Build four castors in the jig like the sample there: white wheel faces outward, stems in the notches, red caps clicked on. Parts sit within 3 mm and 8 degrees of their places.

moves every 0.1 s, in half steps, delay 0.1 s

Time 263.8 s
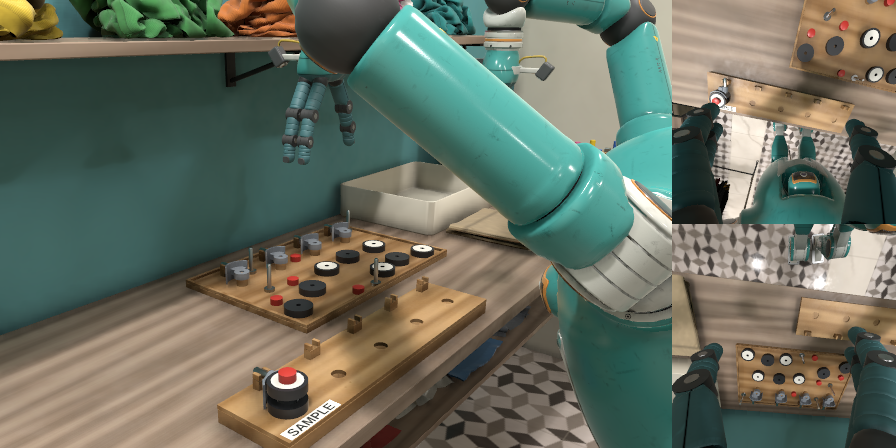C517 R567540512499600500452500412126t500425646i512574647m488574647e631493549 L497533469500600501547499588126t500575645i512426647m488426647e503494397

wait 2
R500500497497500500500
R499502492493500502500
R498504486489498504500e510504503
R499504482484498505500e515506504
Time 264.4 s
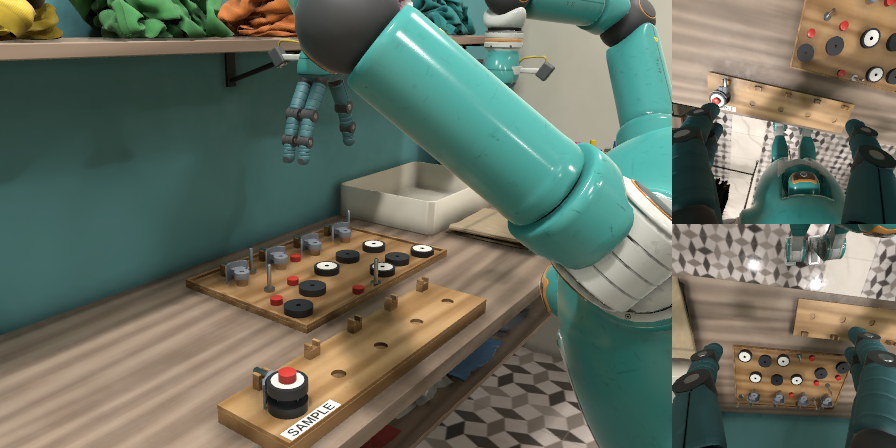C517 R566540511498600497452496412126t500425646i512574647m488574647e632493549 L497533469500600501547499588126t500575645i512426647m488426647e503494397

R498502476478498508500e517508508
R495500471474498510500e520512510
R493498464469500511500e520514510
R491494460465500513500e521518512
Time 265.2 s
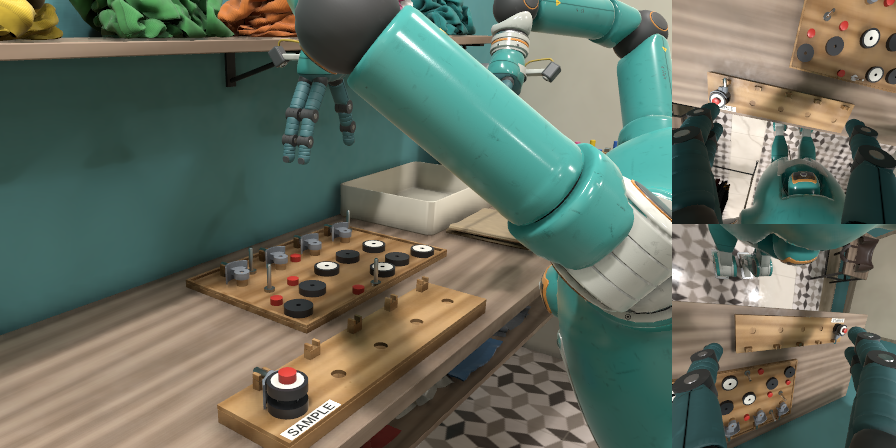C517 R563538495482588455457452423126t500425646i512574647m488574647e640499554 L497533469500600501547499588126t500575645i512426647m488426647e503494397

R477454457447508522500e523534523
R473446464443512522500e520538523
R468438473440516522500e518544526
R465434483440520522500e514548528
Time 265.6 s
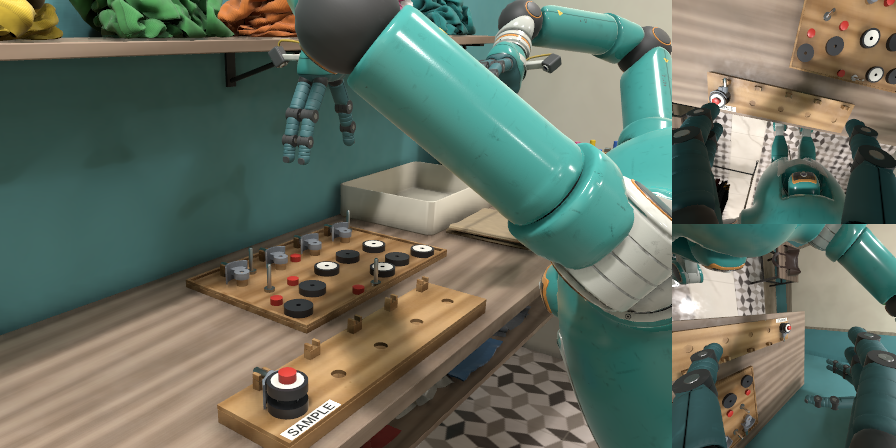C517 R556525485463554424465417457126t500425646i512574647m488574647e645506558 L497533469500600501547499588126t500575645i512426647m488426647e503494397

R462432496440522519500e509548527
R459436511439526513500e502550527
R453446524440530509500e496552528
R449458534443534502500e489552527
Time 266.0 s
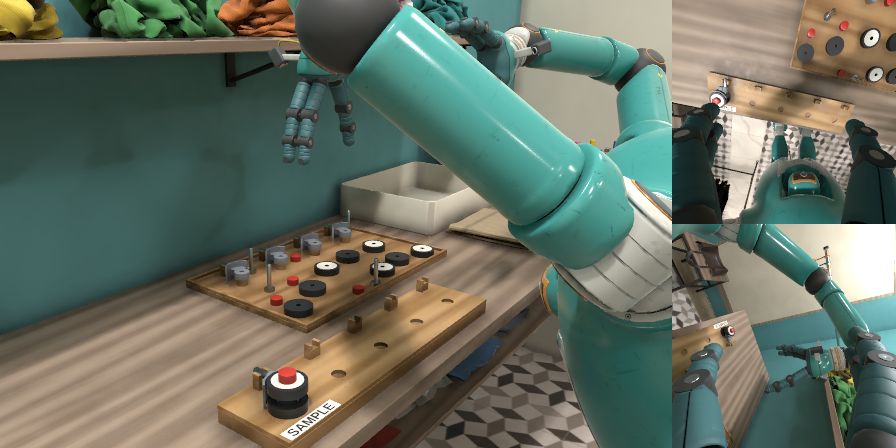C517 R548510485444512418473404505126t500425646i512574647m488574647e647516564 L497533469500600501547499588126t500575645i512426647m488426647e503494397

R441476543451538498500e484544523
R436500557465542496500e485532516
R434526565482546491500
R439548569497546485500e491510505
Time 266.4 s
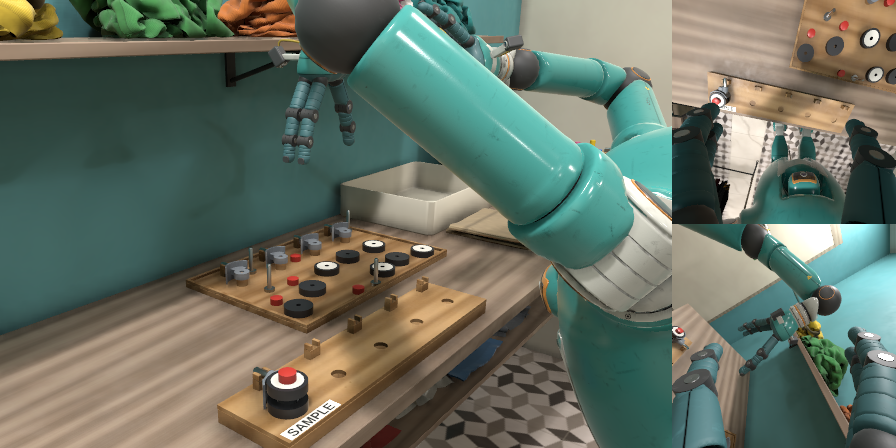C517 R534506497422489438479411542126t500425646i512574647m488574647e644525568 L497533469500600501547499588126t500575645i512426647m488426647e503494397

R446558570509542485500e491508505
R457556565521536486500e488510506
R465548561530530488500e488514509
R470550555533524483500e480516510
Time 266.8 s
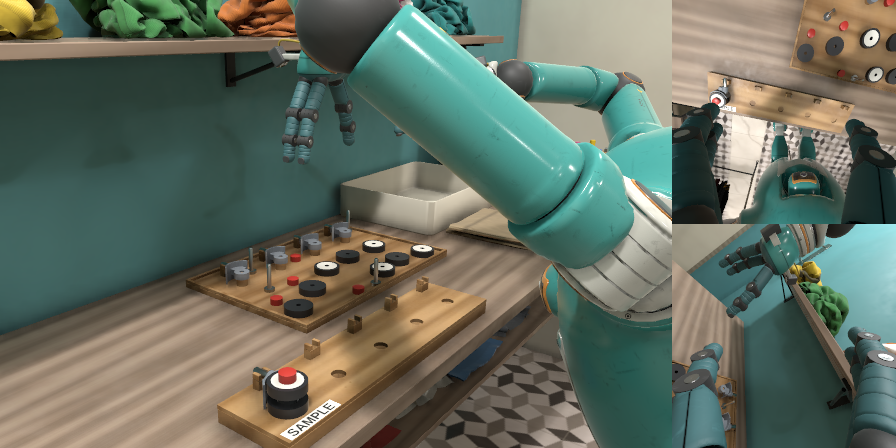C517 R523518512407502464482410539126t500425646i512574647m488574647e642528570 L497533469500600501547499588126t500575645i512426647m488426647e503494397

R474556550536522477500
R481560544536518470500
R491566531537510463500
R504570518537500458500e458508508
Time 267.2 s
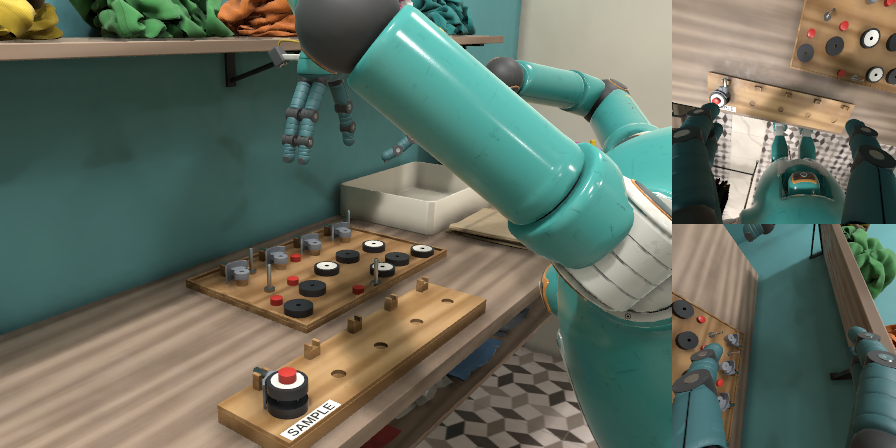C517 R518532523406528481468407519126t500425646i512574647m488574647e636531572 L497533469500600501547499588126t500575645i512426647m488426647e503494397

R515570507540490455500e458500505
R526566495538482454500e455496503
R534560489538476454500e455494503
R544552486537470455500e453492499
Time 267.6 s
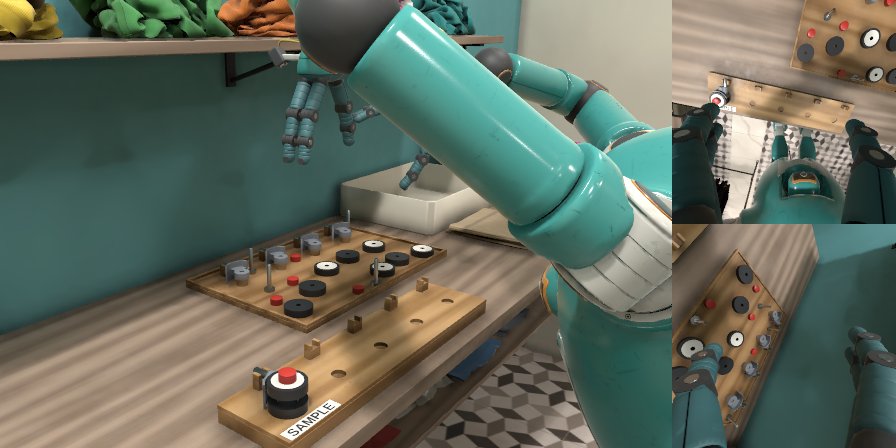C517 R523547524423562486439422490126t500425646i512574647m488574647e627532574 L497533469500600501547499588126t500575645i512426647m488426647e503494397

R549544485534464456500e460490499
R554536486532462459500e462486496
R555528487529460459500e462486496
R556518490527460462500e466482494
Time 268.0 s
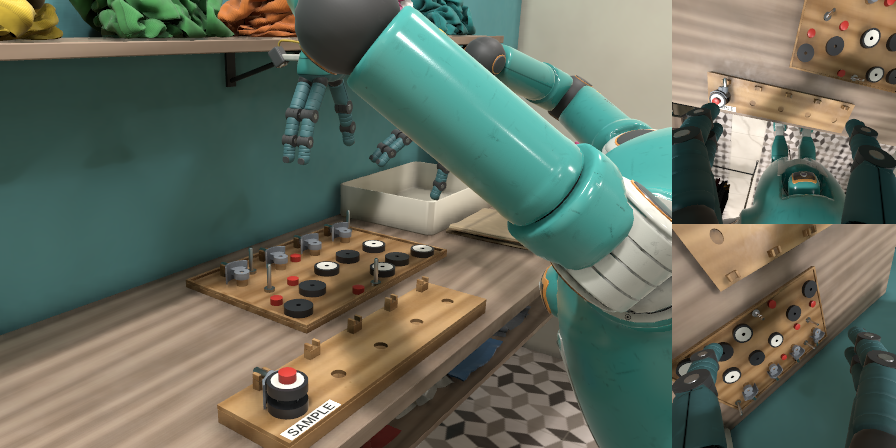C517 R535557521451586488426451454126t500425646i512574647m488574647e619530573 L497533469500600501547499588126t500575645i512426647m488426647e503494397

R553512493524462466500e468482493
R551506496520464468500e472484494
R547502498518466471500e478482493
R541498499515468474500e478484493
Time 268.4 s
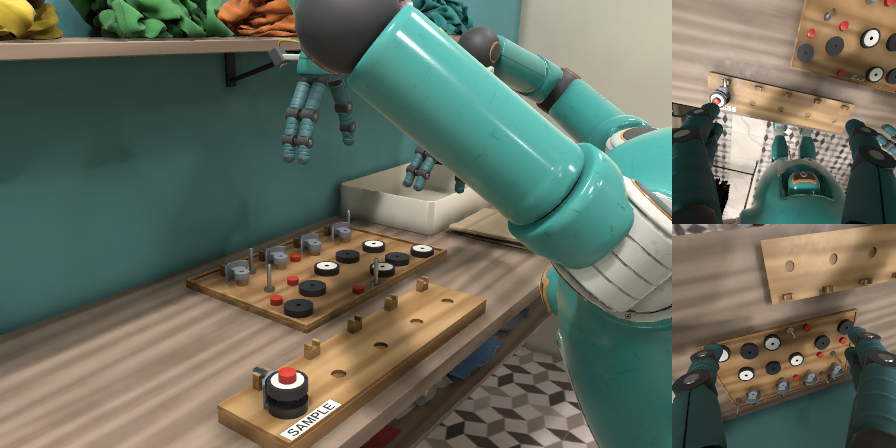C517 R547560519478597493434480428126t500425646i512574647m488574647e612526572 L497533469500600501547499588126t500575645i512426647m488426647e503494397

R536496500513474477500e479488494
R529494502510478480500e482488494
R523494503507482485500e489490494
R517496501504488488500e492492497
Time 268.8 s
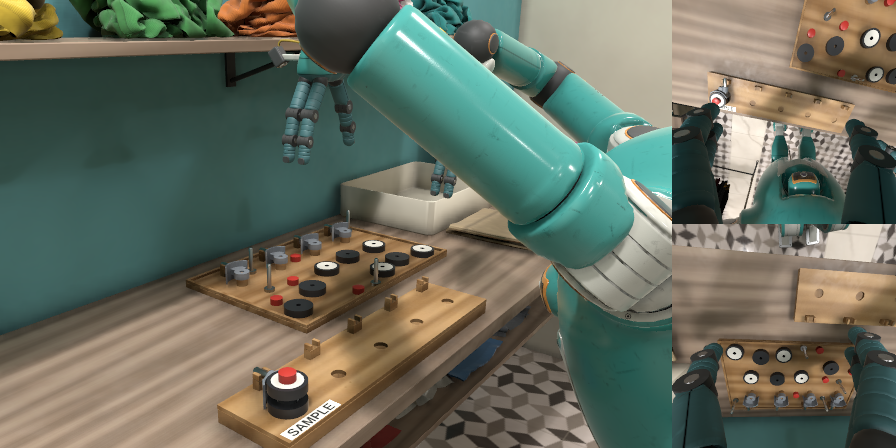C517 R555559520495600499448496415126t500425646i512574647m488574647e608523571 L497533469500600501547499588126t500575645i512426647m488426647e503494397

R512498501503492492500
hold
hold
hold
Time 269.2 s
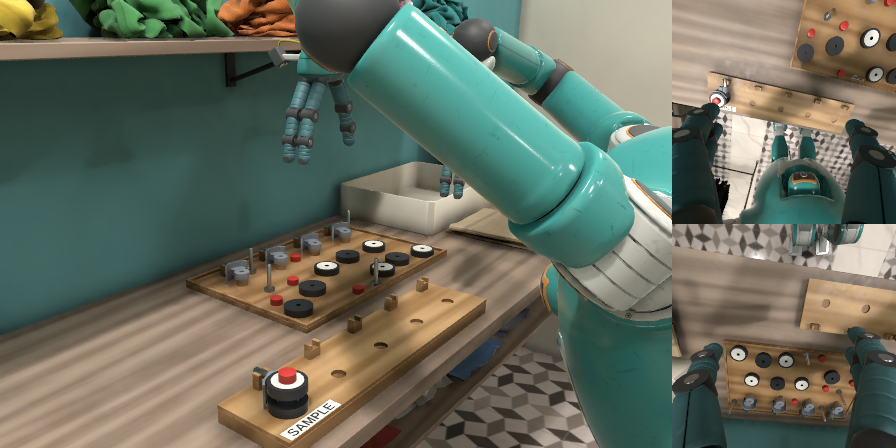C517 R557558520499600500452500412126t500425646i512574647m488574647e607522570 L497533469500600501547499588126t500575645i512426647m488426647e503494397

R496502505t500505500i500495500m500495500 L495520509t500495500i500505500m500505500
R493508512t500512500i500488500m500488500 L489544517t500488500i500512500m500512500
R486516522500502500500t500511500i500489500m500489500 L484572528t500488500i500512500m500512500
R480520530497504500500t500510499i500489499m500489499 L480588535t500490500i500511500m500511500
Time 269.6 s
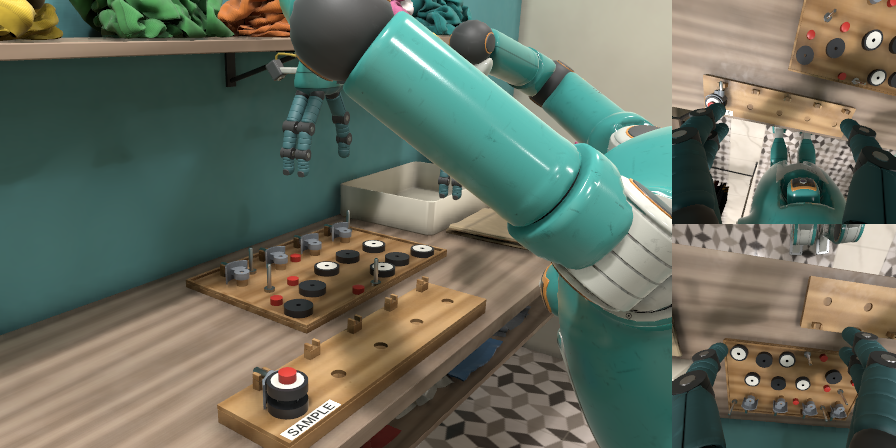C517 R556559522500600500452500412114t500433646i512565647m488565647e607522570 L495540472500600501547499588115t500567646i512435647m488435647e502495398

R477524536t500507500i500489500m500489500 L479596537t500493500i500511500m500511500
R475528542499504502500t500506500i500489500m500489500 L479596537t500495500i500511500m500511500e483536532
R475530542499504502500t500505500i500488500m500488500 L481586534502506501500t500495500i500511500m500511500e487532530
R475528542497504500500t500506500i500489500m500489500 L484574531502512501500t500494500i500511500m500511500
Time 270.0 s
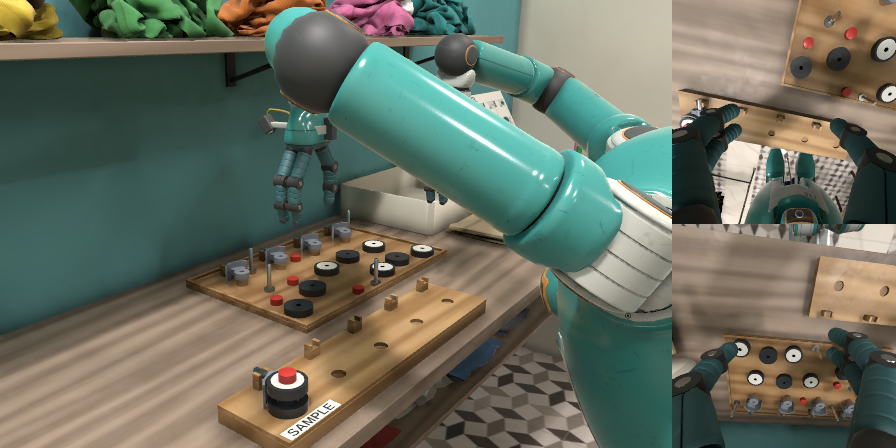C517 R551565530499600499449498414092t500443646i512552647m488552647e609526572 L490560480500600500547500588092t500558646i512448647m488448647e497504404

R474528540t500507500i500489500m500489500 L487556523500522503500t500492500i500511500m500511500
R474528540497504500500t500509500i500488500m500488500 L491540515500532503500t500492500i500511500m500511500
R475528542t500509500i500488500m500488500 L493532512500536503500t500491500i500512500m500512500
R474528543500504500500t500509500i500488500m500488500 L492532514500536503500t500491500i500512500m500512500
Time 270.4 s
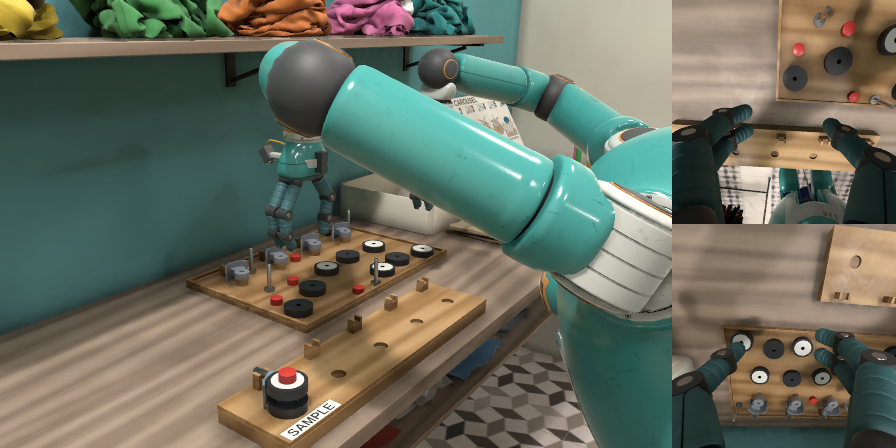C517 R545571539499600496447496415070t500451646i512538647m488538647e610529573 L488572485499600501563500578071t500549646i512461647m488461647e495510409

R473528542500504500500t500509500i500488500m500488500 L492530517500536503500t500491500i500512500m500512500
R473526542497504500500t500509500i500488500m500488500 L488528519502536504500t500491500i500513500m500513500
R474524543t500512500i500488500m500488500 L487524523502534504500t500489500i500513500m500513500
R474524543499504502500t500512500i500494500m500494500e493504499 L486520525500534503500t500488500i500506500m500506500
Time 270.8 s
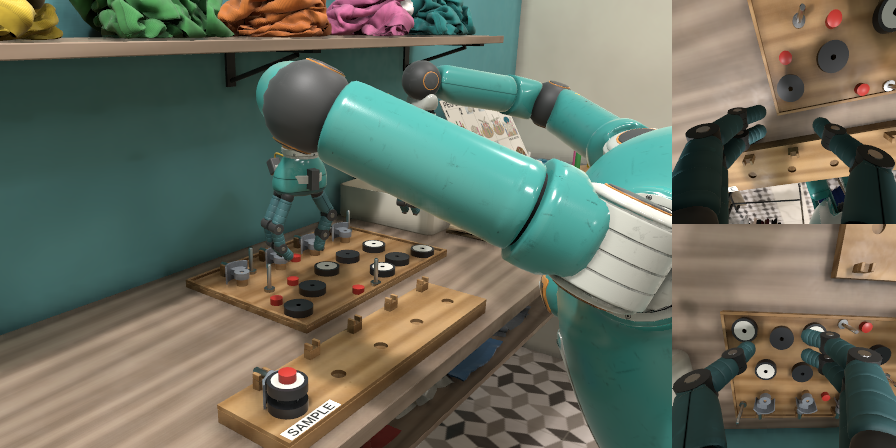C517 R539577548500600495445495417045t500462646i512524647m488524647e609532573 L485578488496600502582502558045t500538646i512476647m488476647e494515412

R473522545499504502500t500512500i500495500m500495500 L484518528500536503500t500487499i500505499m500505499
R473518545499504502500t500513500 L485516529500536503500t500486499
R473520545498504499500t500511497i500490497m500490497 L484516528500534503500t500495498i500506498m500506498
R470518545498504499500t500503500i500499500m500499500 L482512529500534503500t500483493i500516494m500516494
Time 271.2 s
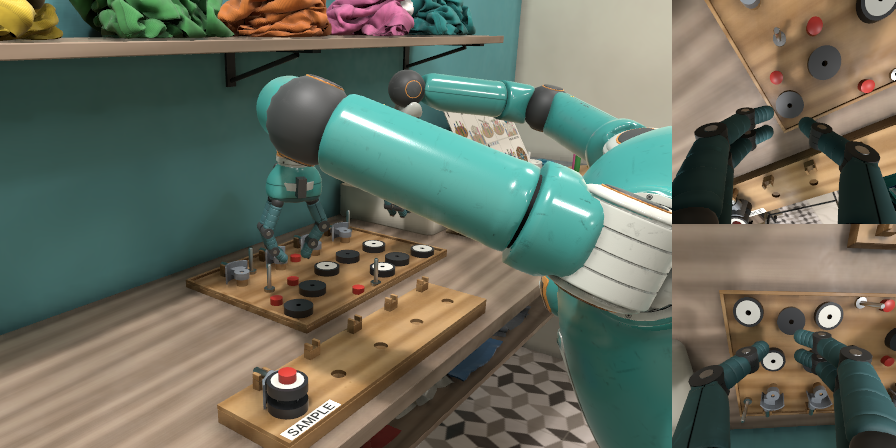C517 R534582558499600493442494419023t500478646i512518647m488518647e607534573 L482582495495600503594504534023t500522645i512482646m488482646e494519418

R469516547499504502500t500502500 L481510531500536503500t500497500i500501500m500501500
R472514546499504502500 L481508531502536504500t500485495i500508497m500508497
R472512546 L484508531502536504500t500505503i500492503m500492503
R472512546499502502500i500501500m500501500 L484510531500536503500t500505503
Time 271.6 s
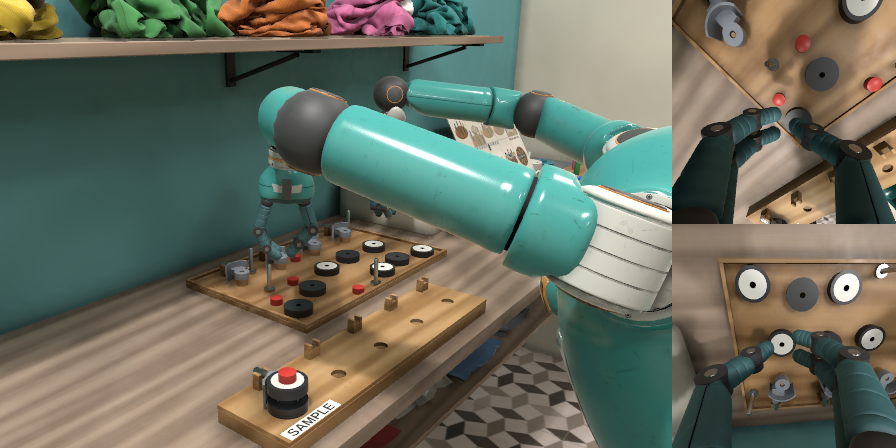C517 R527585568499600492440493420018t500481645i512517647m488517647e602537573 L478584501494600505600506508003t500511642i512490644m488490644e495523424

R473512542497504500500 L481510531500536503500
R476510537 L481508531500534503500
R484506528500502500500 L482508529502534504500
R489504517 L486508525502530504500
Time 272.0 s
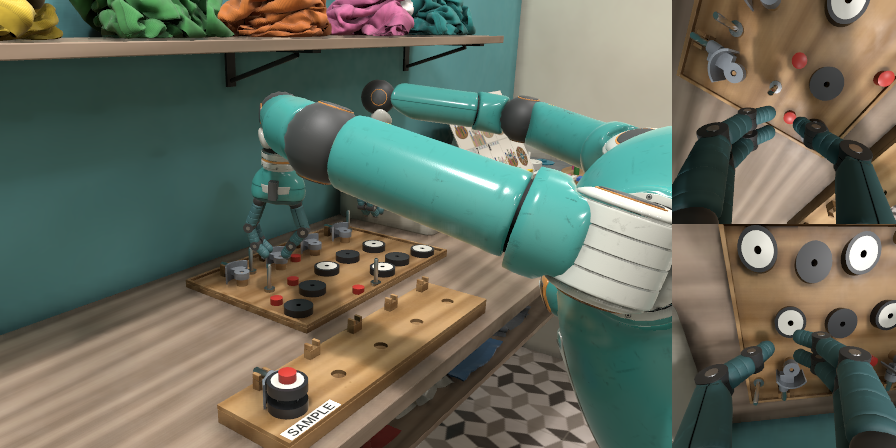C517 R522587577499599490438491422019t500481645i512517647m488517647e596539571 L474586508493600507598508481018t500518646i512483646m488483646e497527431

L492504514500518503500
R499500502
hold
R500500500
B501499500
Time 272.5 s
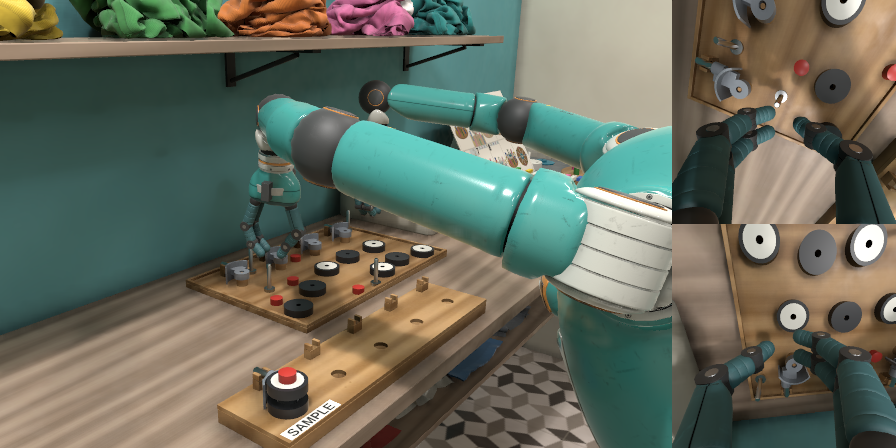C517 R521588579499599490438491422019t500481645i512517647m488517647e594540570 L473587511493599508595509470018t500518646i512483646m488483646e499529434

B508495500
B520487500
B533479499
B541474499
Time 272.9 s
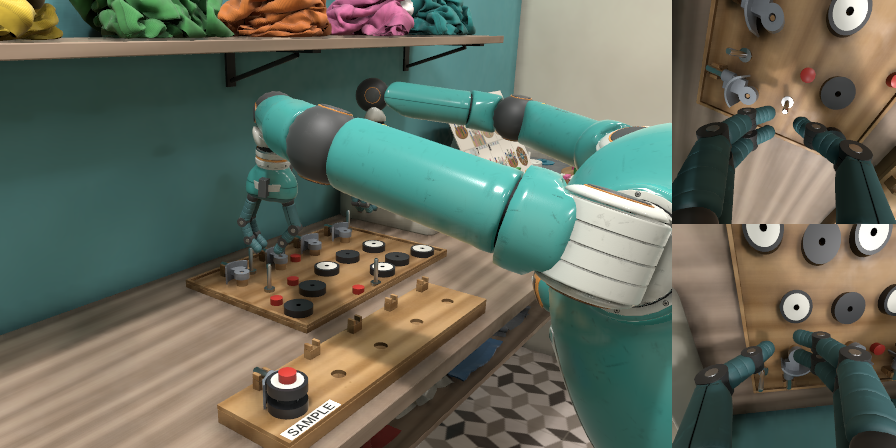C517 R518587584498600490438491422019t500481645i512517647m488517647e592540574 L470586516492599509595510470018t500518646i512483646m488483646e497529438

B541474499
L500500500 B534479499
B521487499
hold
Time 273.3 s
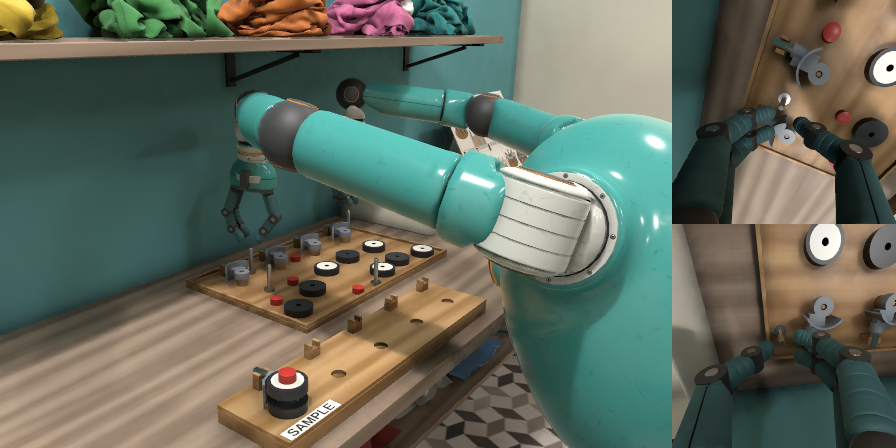C517 R509588603499599490438491422019t500481645i512517647m488517647e582540592 L460588535493599508595509470018t500518646i512483646m488483646e487529456

hold
hold
hold
hold
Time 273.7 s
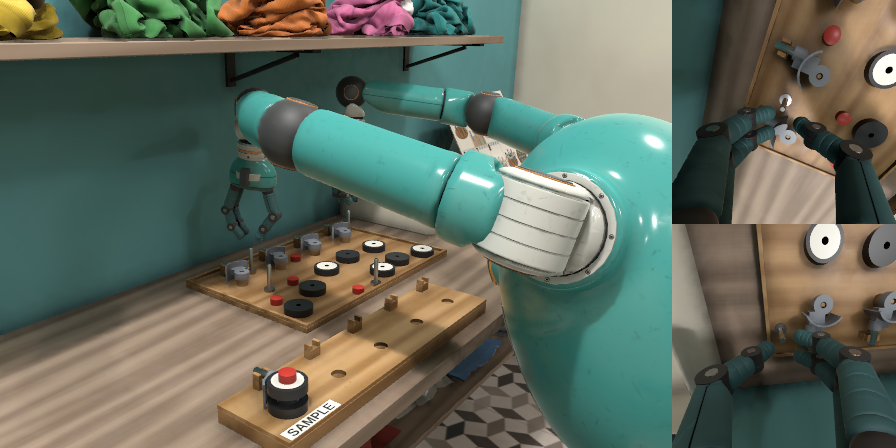C517 R509587602498599490438491422019t500481645i512517647m488517647e582540594 L460587534493599508595510470018t500518646i512483646m488483646e486529458

hold
hold
hold
hold
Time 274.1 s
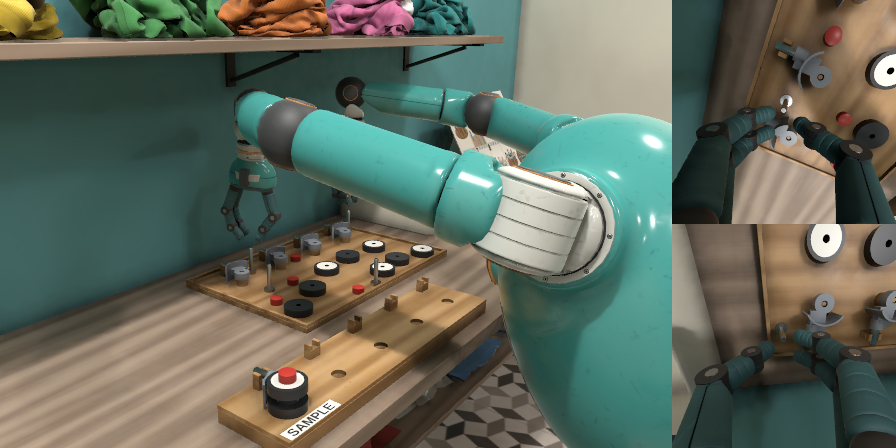C517 R509588602499599490438491422019t500481645i512517647m488517647e582540594 L460587534493599508595510470018t500518646i512483646m488483646e486529458

R498508503 L500510500
R495518506500502500500 L498520499
R495532506 L498534499
R495540506497502500500 L497542500
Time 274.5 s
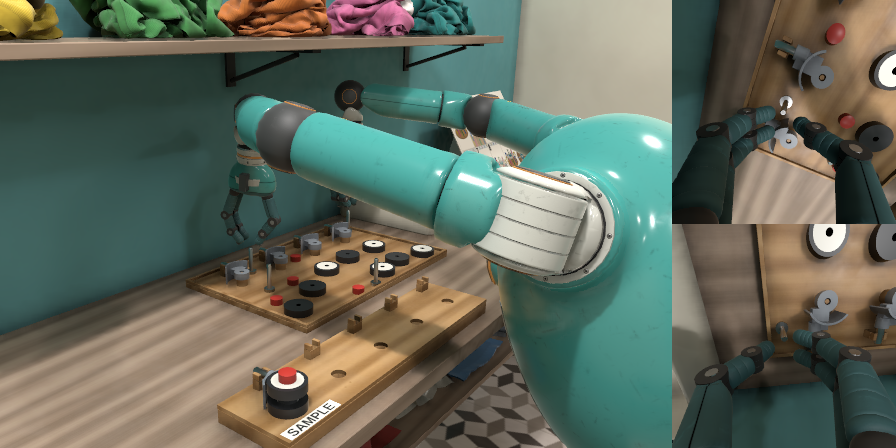C517 R508590603499599490437491423019t500481645i512517647m488517647e581541594 L460590534493599508595510470018t500518646i512483646m488483646e486530458

R498536503 L497538500
R498524499 L497524500501500498500
R498512499
hold
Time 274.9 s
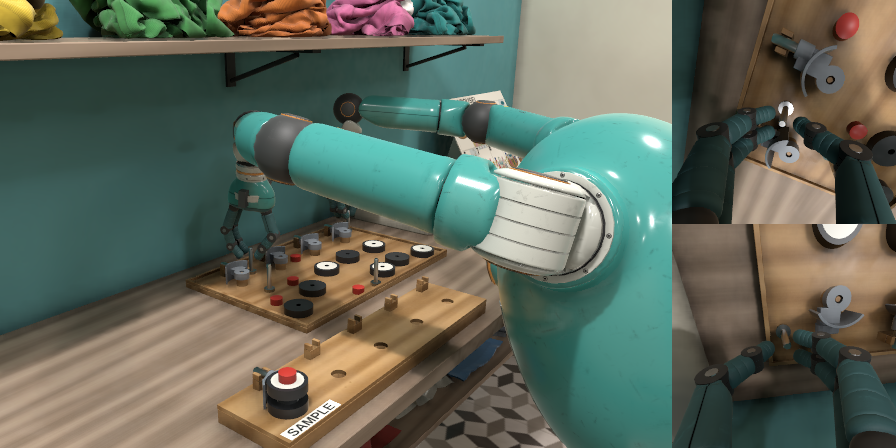C517 R508597604498599489437490423019t500481645i512517647m488517647e581544594 L459597534493599509595509470018t500518646i512483646m488483646e485534458

L500500500
hold
Rt500504500i500495500m500495500 Lt500496500i500503500m500503500
Rt500505500 Lt500495500i500504500m500504500
Rt500505500i500495500m500495500 Lt500495500i500504500m500504500
Rt500505500i500494500m500494500 Lt500495500i500504500m500504500
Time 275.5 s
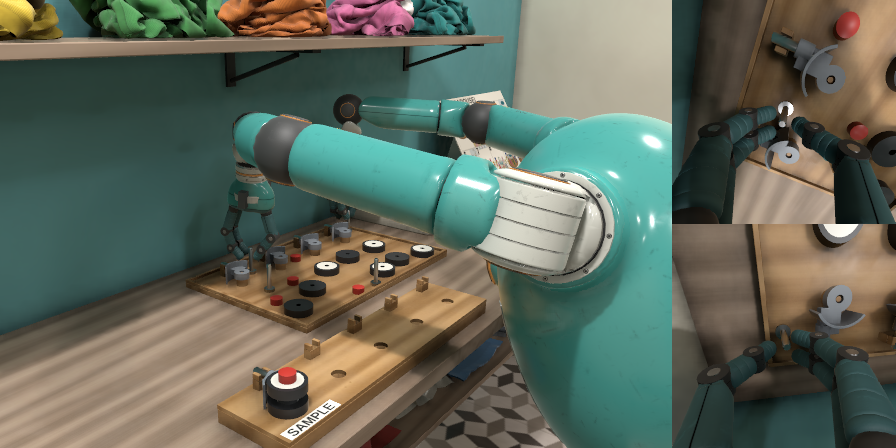C517 R507597604498599489437490423013t500484645i512514647m488514647e580544594 L459597534493599509595509470013t500515646i512485646m488485646e485535458

Rt500505500i500495500m500495500 Lt500495500i500504500m500504500
Rt500505500i500494500m500494500 Lt500495500i500504500m500504500
Rt500505500i500494500m500494500 Lt500495500i500504500m500504500
Rt500502499i500497499m500498499 Lt500499500i500500501m500504500
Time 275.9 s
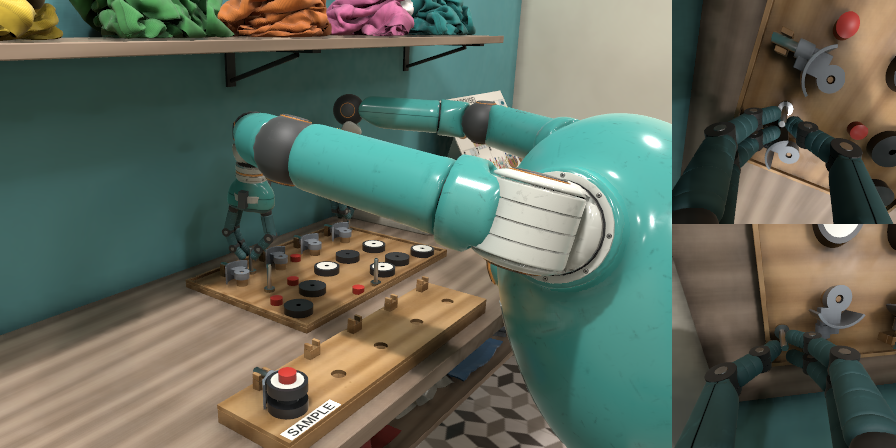C517 R507597604498599489437490423002t500490646i512509647m488508647e580544594 L459597534493599509595509470003t500510646i512489646m488489646e485535458

Rt500504497i500495497m500498498 Lm500505500
Rt500507496i500493496m500496497 Lt500498499i500502499m500500499
Lt500494498i500505498m500501499
Rt500507497i500492497 Lt500491496i500508497m500503498
